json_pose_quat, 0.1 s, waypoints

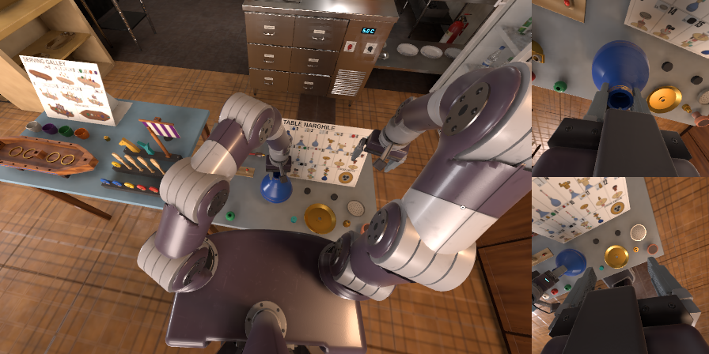R 373 -320 398, 13 -5 -99, -37 -93 -1, 94. L 426 -32 190, 0 -1 -100, 0 -100 1, 41. Base. Camera 3 -2 930, 49 2 -87, 4 -100 0
{"right": {"position": [0.373, -0.320, 0.398], "rotation": [0.010, 0.980, -0.185, 0.070], "gripper": 0.094}, "left": {"position": [0.426, -0.032, 0.190], "rotation": [0.003, 1.000, 0.000, 0.001], "gripper": 0.041}, "base": [0.000, 0.000, 0.000]}

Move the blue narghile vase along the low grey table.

{"right": {"position": [0.377, -0.319, 0.396], "rotation": [0.014, 0.980, -0.185, 0.067]}, "left": {"position": [0.430, -0.031, 0.190], "rotation": [0.000, 1.000, 0.000, -0.001], "gripper": 0.031}, "base": [0.001, 0.000, 0.000]}
